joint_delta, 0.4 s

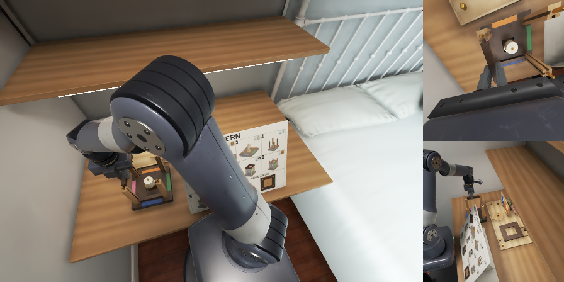R joints -50 35 86 -1 58 52, 361 353 169, 2 1 -100, -4 -100 -1, 13. Torso joints 468. Base. Camera 12 134 735, 58 -17 -80, -28 -96 0

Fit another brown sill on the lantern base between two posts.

R500549523499429501487 B500500500
